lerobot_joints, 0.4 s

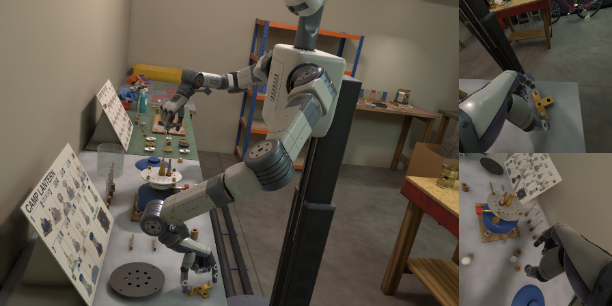R joints 27 64 -38 126 65 -60 4, 445 -214 1063, 0 0 -100, 71 71 0, 28, tips 15 17 124, 15 77 125, 6 43 74, -10 40 66, -22 39 60. L joints 49 51 -87 66 90 -94 -130, 356 442 844, -18 33 -93, 88 48 0, 53, tips 15 0 124, 15 -93 125, 6 -43 74, -10 -40 66, -22 -39 59. Torso joints 862. Base. Camera 513 1325 1538, -19 -92 -33, -98 14 15
{"right_j1.pos": 27.3, "right_j2.pos": 64.1, "right_j3.pos": -38.1, "right_j4.pos": 125.6, "right_j5.pos": 64.5, "right_j6.pos": -59.8, "right_j7.pos": 4.1, "right_grip.pos": 29, "right_thumb_x.pos": 15.0, "right_thumb_y.pos": 17.4, "right_thumb_z.pos": 124.1, "right_index_x.pos": 15.2, "right_index_y.pos": 76.7, "right_index_z.pos": 125.5, "right_middle_x.pos": 6.0, "right_middle_y.pos": 43.5, "right_middle_z.pos": 73.9, "right_ring_x.pos": -10.1, "right_ring_y.pos": 40.2, "right_ring_z.pos": 66.3, "right_little_x.pos": -21.5, "right_little_y.pos": 38.8, "right_little_z.pos": 59.6, "left_j1.pos": 48.8, "left_j2.pos": 51.4, "left_j3.pos": -86.7, "left_j4.pos": 66.4, "left_j5.pos": 90.2, "left_j6.pos": -93.7, "left_j7.pos": -129.6, "left_grip.pos": 55, "left_thumb_x.pos": 15.4, "left_thumb_y.pos": -0.1, "left_thumb_z.pos": 124.1, "left_index_x.pos": 15.3, "left_index_y.pos": -93.3, "left_index_z.pos": 125.4, "left_middle_x.pos": 6.0, "left_middle_y.pos": -43.4, "left_middle_z.pos": 74.1, "left_ring_x.pos": -10.0, "left_ring_y.pos": -40.4, "left_ring_z.pos": 66.1, "left_little_x.pos": -21.8, "left_little_y.pos": -39.0, "left_little_z.pos": 59.1, "t1.pos": 862.5, "forward.pos": 0.0, "left.pos": 0.0, "turn_left.pos": 0.0}

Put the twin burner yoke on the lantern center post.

{"right_j1.pos": 27.2, "right_j2.pos": 64.1, "right_j3.pos": -38.1, "right_j4.pos": 125.6, "right_j5.pos": 64.5, "right_j6.pos": -59.7, "right_j7.pos": 4.1, "right_grip.pos": 29, "right_thumb_x.pos": 15.1, "right_thumb_y.pos": 17.5, "right_thumb_z.pos": 124.1, "right_index_x.pos": 15.1, "right_index_y.pos": 76.7, "right_index_z.pos": 125.4, "right_middle_x.pos": 6.0, "right_middle_y.pos": 43.5, "right_middle_z.pos": 74.0, "right_ring_x.pos": -10.2, "right_ring_y.pos": 40.3, "right_ring_z.pos": 65.6, "right_little_x.pos": -21.3, "right_little_y.pos": 38.8, "right_little_z.pos": 59.7, "left_j1.pos": 48.8, "left_j2.pos": 51.5, "left_j3.pos": -86.7, "left_j4.pos": 66.5, "left_j5.pos": 90.2, "left_j6.pos": -93.6, "left_j7.pos": -129.5, "left_grip.pos": 42, "left_thumb_x.pos": 15.2, "left_thumb_y.pos": -11.0, "left_thumb_z.pos": 124.1, "left_index_x.pos": 15.3, "left_index_y.pos": -84.5, "left_index_z.pos": 125.4, "left_middle_x.pos": 5.8, "left_middle_y.pos": -43.5, "left_middle_z.pos": 73.8, "left_ring_x.pos": -10.0, "left_ring_y.pos": -40.2, "left_ring_z.pos": 65.6, "left_little_x.pos": -21.3, "left_little_y.pos": -39.2, "left_little_z.pos": 58.9, "t1.pos": 862.5, "forward.pos": 0.0, "left.pos": 0.0, "turn_left.pos": 0.0}
